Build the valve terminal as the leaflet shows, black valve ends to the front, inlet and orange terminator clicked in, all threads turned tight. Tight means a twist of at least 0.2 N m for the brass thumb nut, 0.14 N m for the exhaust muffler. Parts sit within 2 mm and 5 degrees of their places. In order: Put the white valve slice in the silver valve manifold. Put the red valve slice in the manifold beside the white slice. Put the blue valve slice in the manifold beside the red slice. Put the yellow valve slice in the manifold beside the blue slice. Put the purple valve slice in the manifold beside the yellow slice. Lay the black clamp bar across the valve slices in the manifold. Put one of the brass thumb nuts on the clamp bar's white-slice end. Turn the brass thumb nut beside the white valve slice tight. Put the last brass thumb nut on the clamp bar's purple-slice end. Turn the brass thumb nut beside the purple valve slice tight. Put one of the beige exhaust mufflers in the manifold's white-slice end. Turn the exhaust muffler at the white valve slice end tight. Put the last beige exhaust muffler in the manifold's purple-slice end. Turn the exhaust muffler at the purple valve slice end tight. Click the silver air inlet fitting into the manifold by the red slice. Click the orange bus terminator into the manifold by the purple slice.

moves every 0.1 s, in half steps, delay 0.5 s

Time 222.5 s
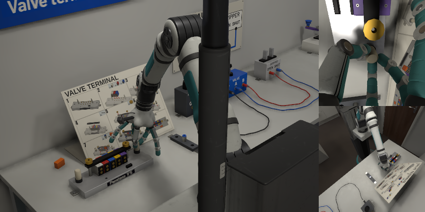C526 R470712605478598502531505595016t500483646i589471645m510512646r491513646l411471645e512585530

R500498502500394500500t500499500
R498498501500392500500m502499499
R498498501500390500500r500501500
R498498500498390500500
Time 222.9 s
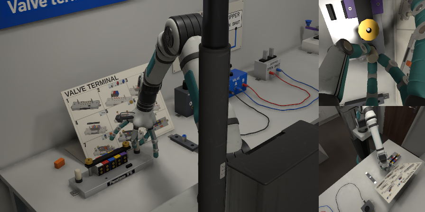C526 R470712604476597500529507595019t500482646i589471645m510515647r490515647l411471645e513585531

R498498500498402500500t500500501i524493484m499499501r499500501l476492484
R498498500500442500500t500503501m497497501r501497501
Rt500504501i520494486
R502498499500498500500t500505500m496496500r503496500
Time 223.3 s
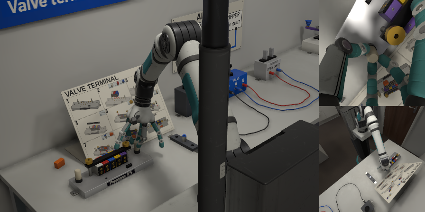C526 R470712605484597483452507587021t500481646i589471645m511515646r490515646l411471645e510592537

R502500499500510500500t500502499m498498498r501499499
R505500497500550500500t500505497i499500501m496495496r503496497l501500501
R507500498502590500500t500509494i495501504m494492494r504493495l504501504
R507498498502608500500t500510494i493502506m493492495r505492495l507502506
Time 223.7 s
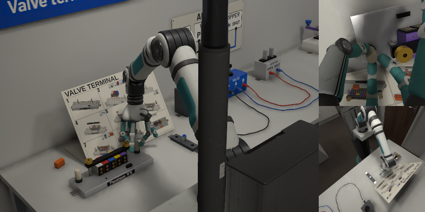C526 R470711605498597476408508539021t500482647i605466636m511514647r489516646l394466635e506597540

R505498495500612500500i494502505l507502506
R505498495500612502500i494502505m492493495r503492496l506502505
R505496495501610502500t500508496i494502505l506502505
R503496495500604500500i494502505l506502505
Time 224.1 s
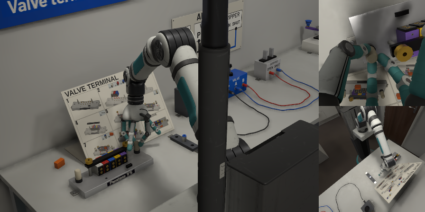C526 R470712605495597476415508552018t500484647i613463629m510513647r490515647l387463629e507596539

R503496495500596500500t500507497m493494496r503493497l504501503
R503498497500562500500t500503499i500500499m498498499r501498499l499500499
R503498497500520500500t500500499i504499497m500501500r500501500l496499497
R502498500500468500500i504499497m500501500
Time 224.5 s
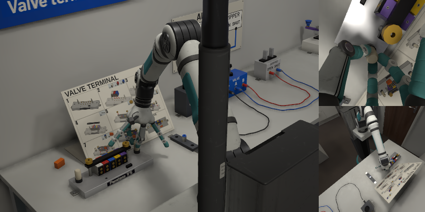C526 R470712605479597488481508598016t500485646i606465635m511512647r491515646l394466636e511590535

R501498502500426500500t500499499i502499498m500501499r499501499
R501498502500404500500i504499497r499501500
R501498502500396500500t500498500m502501500r498502500
R500498502500392500500i504499497m502501500r499501500
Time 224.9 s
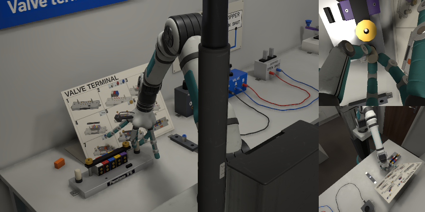C526 R470712604476597504545507589017t500484647i600467640m511512647r491515646l399467639e513584530

R498498501500390500500
R498498500500390500500i502499498m501501500l497499498
R498498500498390500500i508497493m498500499r498500500l493498494
R498498500498420500500t500503501i508497493m496497500r500497501l491497492
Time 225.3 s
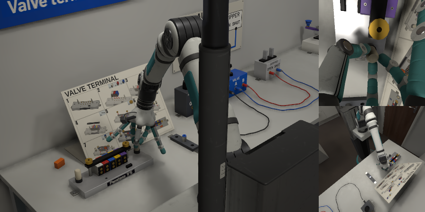C526 R470712604477597493501507600020t500482646i601467639m511514647r490516646l397467638e512588533

R498500500500464500500t500504501m495496500r501496501
Rt500505500
R502498499m499499499r504495499
Rt500504498m497496498r502497498
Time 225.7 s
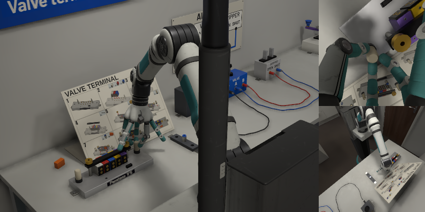C526 R470712605490597479427507568023t500481646i605466636m513515647r490517646l396466637e508595539

Rt500507496i498501502m495493496r504494496l504501503
Rt500508495i494502505m494492495r504494495l506502505
R503498497500530500500t500507496i493503506m495493496r504495496l506502505
R505498497500574500500i494502505l506502505
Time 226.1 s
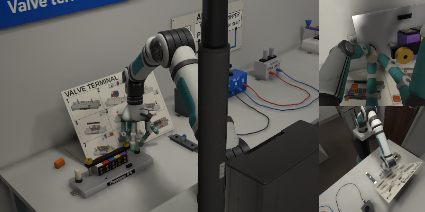C526 R470712605499597476407508537019t500483647i612463630m510514648r489515647l388464630e505597540

R507498498500602500500i494502505l506502505
R505498495500610500500t500508496i494502505m494494496r504494497l506502504
R505498495500610500500t500509495i494502504m493493495r504493496l506502504
R503496495500610500500i497501502m492492494r504492496l506502504
R503496495502608500500t500509495i498500501l507502504
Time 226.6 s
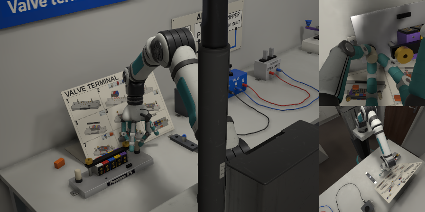C526 R470712605496597476411508545017t500484647i607465634m510513647r490514647l392465634e506597540

R503496495502604500500i496501502l507502504
R501496494500582502500t500505497i498501501m496496497r502496498l502501501
R501498496500540502500t500501500i501500500m499500500r500500499l496499498
R502498499502492500500t500499500m500501500r500501500
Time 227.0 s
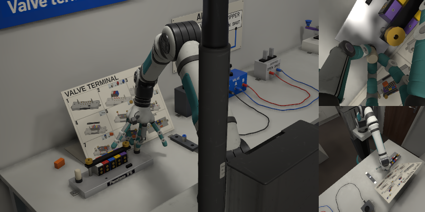C526 R470712605481597486470508595017t500485646i601467639m511513647r491515646l400467639e511591536

R502498500502444499500r499501500
R501498502500414498500t500499499m500501499
R501500504500400500500r499501500
R500500502500392500500t500497500i501500499m502501500r498502500
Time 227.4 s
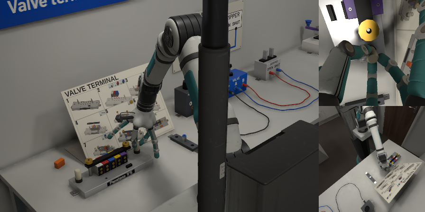C526 R470712604476597503542508590017t500485646i597468642m511513647r490514647l406470643e513585530

R500498502500390500500m502501500r499501500
R498498501500390500500i500500499
R498498500500390500500i505498496m501501500l494498496
R498498500500402500500t500502500i513495489m497498499r501498500l486495488
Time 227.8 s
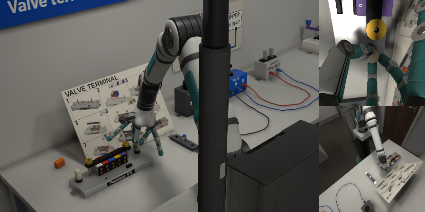C526 R470712604477597496511507599020t500483647i600468640m511515648r490516647l402468641e512587532

R498498500500442500500t500505500m496496499r502496500
Rt500505500r502496500l491497492
Rt500505500m497496500r503495500
R503498497500512500500t500502499i501500499m499498499r501498499
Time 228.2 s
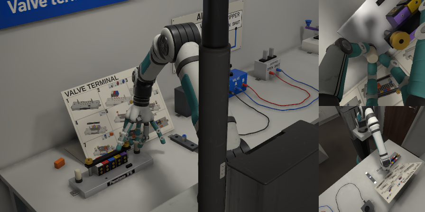C526 R470712605487597480434507575024t500480647i600468640m513516647r489517647l402468641e509594538

R503500497500552500500t500505497i498501502m497495497r503495497l501500502
R505500497500590500500t500509494i495502505m495493495r505493494l504501504
R507498498500606500500t500510494i494502505r505492495l506502505
R505498495500610500500i494502505m494494495l506502505
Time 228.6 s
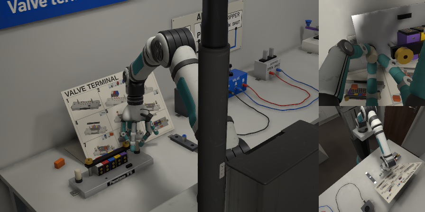C526 R470712605498597476407507537019t500483647i611464630m510514647r490515647l389464630e506597540

R505496495500610500500i494502505l506502505
R503496495500610500500i494502505l506502505
R503496495500606500500t500508496i494502504r503491496l506502504
R503496495500596502500t500507497m494495497r502493497
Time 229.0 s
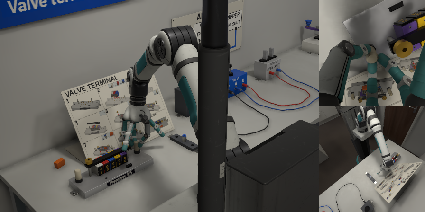C526 R470712605490597478427507568017t500484647i611464631m510513647r491515647l388464630e508595539

R503496497501562502500t500503499i501500499m498498499r501497499l499500499
R502496499502518500500t500500499i505498497m500501500r500501500l495499497
R502498500500466500500
R501498502500426500500t500499499m500501499r499501499
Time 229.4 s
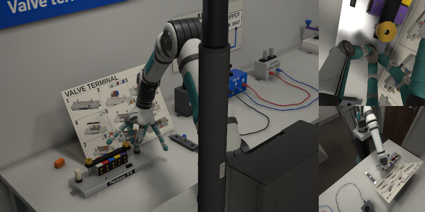C526 R470712604477597493501507600017t500485646i604466637m511513646r491515646l396466636e512588533

R501498502500404500500
R500498502500394500500t500498500m502501500r499502500
R500498502500392500500i501500499r499501500
R498498501500392500500t500499500
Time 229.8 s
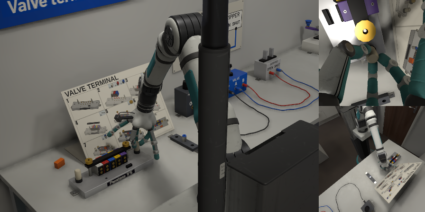C526 R470712604476597504545507589018t500484647i602467638m512513647r491515647l397467637e513584529

R498498500500390500500t500499500i504499497m500501500r499500500l498499498
R498500500500390500500i509497492m499500500r498499500l493497493
R498498500500420500500t500503501m497497500r500497501
R499498498500464498500m496496500r501496500
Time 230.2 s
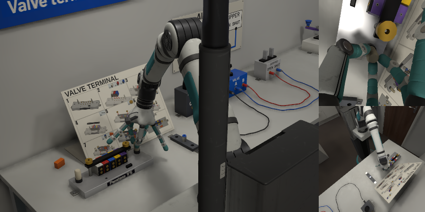C526 R470712605479597489480507598021t500482646i605466636m512515646r490516646l395466636e512590535

Rt500504500r503496500
Rt500506500r500499500
Rt500504498m498497498r502497498
Rt500507496i499500500m496495496r504494496l501501502
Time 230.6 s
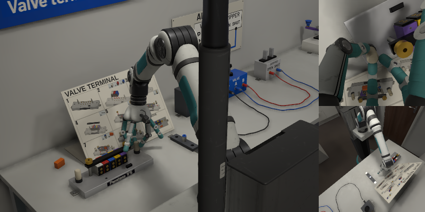C526 R470712605494597476414507551024t500481646i606465635m513516647r489517646l393465634e507596540

Rt500509493i496501503m494492494r507491494l504501504
Rt500509494i494502505l506502505
R502498499500512502500i495502504r506492495l506502505
R504498499500552502500i497501502m495493496l506502505
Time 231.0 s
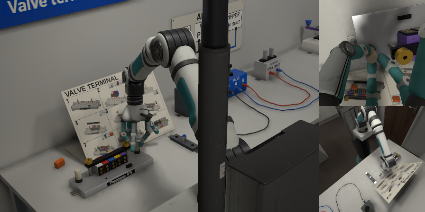C526 R470712605499597476407508536018t500485648i611464631m510514647r489515647l388463629e505597540

R504498499500590500500i498501501l506502505
R505496497500606500500m494494496r505492496l506502504
R503496497500610500500r504492496l506502504
R503496497500610500500i503499498l506502504
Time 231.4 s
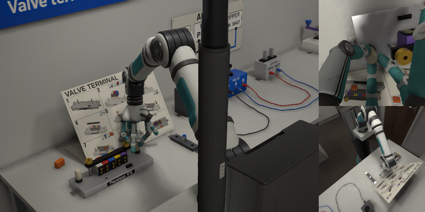C526 R470712604498597476408508538016t500485646i603466638m510513646r490514646l392465633e505597540

R503496497500608500500l507502504
R503496497500604502500m493494496l507502504
R503496497500596502500t500507497i503499498m494495497r504494497
R503498497500562500500t500503499i501500500m498498499r501498499l499500499
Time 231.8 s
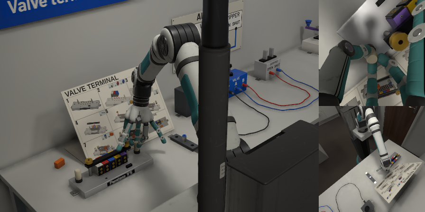C526 R470712605482597484460508591017t500485646i596469643m510512646r490514646l400467639e510592537

R502498499500518500500t500500499i499500501m500501500r500501500l495499498
R504498501500466500500t500500499m500501500
R504498501502426500500t500499499m500501499r499501499
R501498502502404500500m501501500r499501500
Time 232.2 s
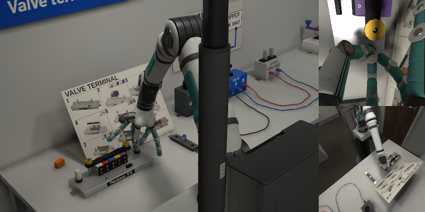C526 R470712604475597499529508596017t500484646i597468642m510512646r490514646l406469643e512587532

R500498502500396500500t500498499i503499498m502502499r498502500l499499499
R500498502500392500500t500498500r499501501
R500498502500390500500m501501500
R498500500500390498500i509497493l493498495
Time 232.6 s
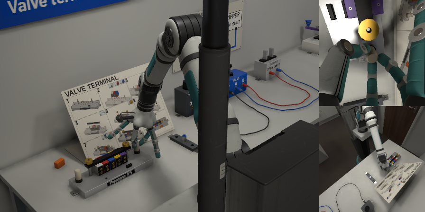C526 R470712605475597500528508596019t500482646i596469643m511514647r490515647l402468641e513585531

R496500499500392498500t500499501i514496489m500501501r500499500l487496489
R498498500500420500500t500503500i516495487m498498500r502496499l488496490
R500498498500464500500t500504500m496496500r503495499
Rt500505500
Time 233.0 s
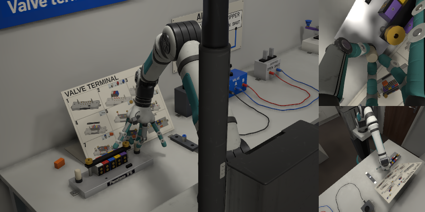C526 R470712605483597483451507587024t500481646i596469643m512515646r488517647l401468640e511591537

Rt500504500m496496500r499500500
R502498499500530500500t500502499m498498498r502498498
R504498499500574500500t500505496i501500499m496495496r504494496l503501503
R507500498500602500500t500506496i496501503l506502505
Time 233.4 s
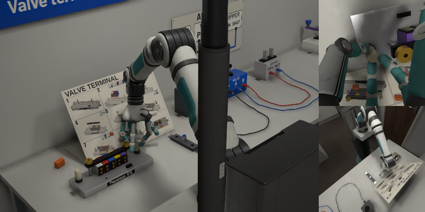C526 R470712605498597476408507537022t500481646i606466635m512515647r489515647l390464631e506597540

R505498497500610502500t500507496i494502505m495495496r504493497
R505496495500610502500t500507496i494502505m494494496r504493497l506502505
R503496495500608500500t500508495i497501503m493494495r504493496l506502505
R503496495500606500500i498501501l506502505
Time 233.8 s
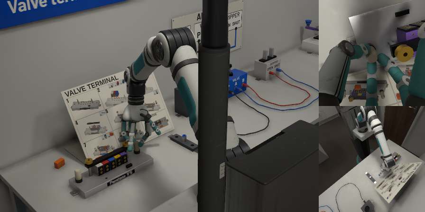C526 R470712605494597476415507551018t500483647i610464632m510513647r490514647l388463630e506597540

R503496495500604500500t500508496l506502504
R501496496500582500500t500505498m496497498r502496498l502501501
R500496498500540500500t500501500m499500500r500500501l497499498
R502496499500490500500t500499500i499500501m500501500r500501500l495498497
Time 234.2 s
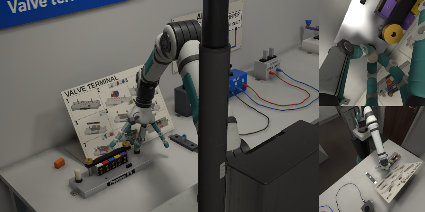C526 R470712605478597488480507598017t500484646i602467639m511513647r491514646l394465635e511591536

R502498500500442500500m501501500r500501500
R501498502500410500500t500499499i500500501r500501499
R499498504500396500500i501499499m501501500r499501500l499500499
R500500502500390500500t500499500r499501500
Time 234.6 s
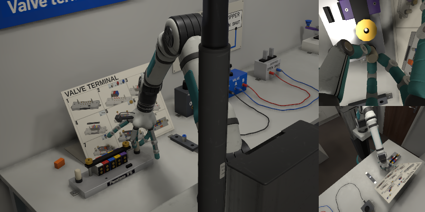C526 R470712604476597504546508589018t500483646i600468639m511513647r490514646l399467639e513585530

R500500502500390500500l497499498
R498498501500390500500i504499497r499501500l496499497
R498498500500390500500i505499497m500501500l493498494
R498498500500406500500t500501500i515495487m497498499r501498500l492498493
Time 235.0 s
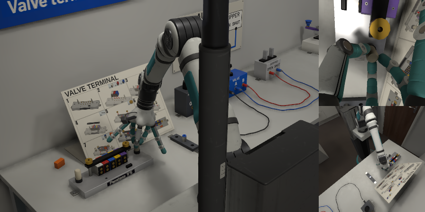C526 R470712605477597493499507600020t500482646i601467639m512514647r490515646l396466637e512587533

R499498498500446500500t500504500m496496499r502496500
hold
R502498499t500504500m500499500r500499500
Rt500502498i502500499m499498498r502498498
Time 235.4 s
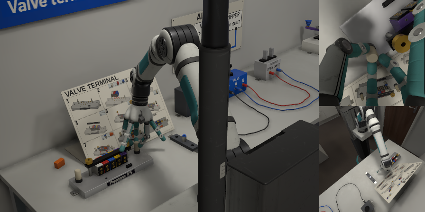C526 R470712605493597477418507557023t500481646i598468641m512515647r489516646l393465635e507596539

Rt500505496i499501501m496495496r504495496l501500501
Rt500508495i496502504m494492495r506492495l505501504
R502498499500514502500i494502505l508502507
R505498497500554502500i494502505
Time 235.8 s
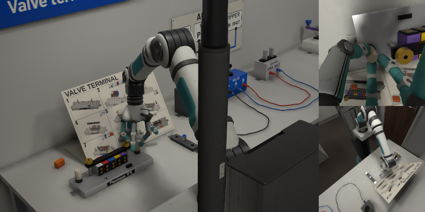C526 R470712605498597476407507536018t500483647i611463630m510514647r489514647l388464631e505598540

R507498498500592500500i494502505l506502505
R505496495500608500500i494502505l505502504
R505496495500610500500i494502504l504502503
R503498495500610500500i494502504
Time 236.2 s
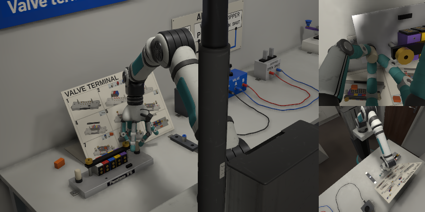C526 R470712605498597476408507538017t500484645i610464631m510513646r490514646l391464633e505598540

R503498495500610500500i494502504
R501496494500606502500i493502504r504493496l502500501
R501498494500594502500t500506497i496501502m495495497r503494497
R501498496500556500500t500502499i501500499m498498499r501498499l501500500
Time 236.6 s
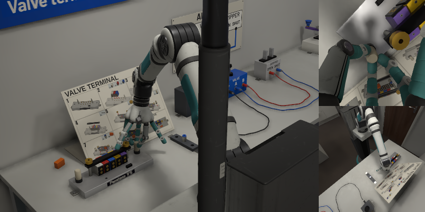C526 R470712605483597483452507587017t500484646i603467637m510513646r491514646l398467638e510593538

R500498498500512500500t500499500i505499497m500501500r500501500l499500499
R500500500500460500500l498500499
R501500502500420500500t500499500m500501500r499501500
R501500502500400500500t500499500m501501500
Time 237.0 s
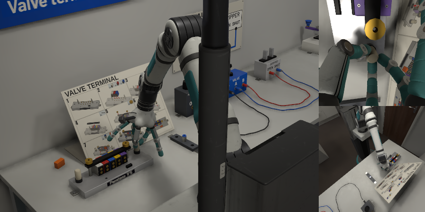C526 R470712604475597502537508592017t500484646i595469642m510513646r491514646l401468641e513585530

R500498502500392500500
R500498502500390500500
R498498501502390500500i501499500r500501500l499500500
R496498501502392500500i504498497r499501500l496499497
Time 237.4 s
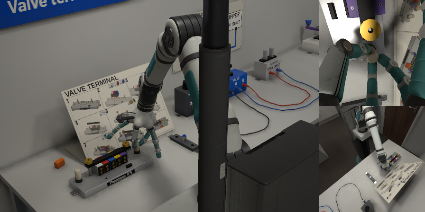C526 R470712604475597499525507597020t500483646i599468639m511515647r490515647l400468640e513585531

R498498500500394500500t500500501i513495490m499499500r500499500l488496490
R500498498500428498500t500503501m497496500r502495500
Rt500504500
R502498499500496500500t500506500m496495500r503495500
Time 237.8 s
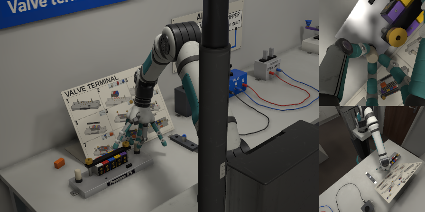C526 R470712605486597480438507578022t500482646i600468639m511515647r490516647l399468639e509594538

R502500499500502500500t500503498m498497498r502497498
R502500499500538500500t500506496i498501502m496495496r504494496l502500501
R505500497500582500500t500510494i494502505m494492494r506492494l505501505
R507498496500604502500t500511494i493503506m494493495l506502505
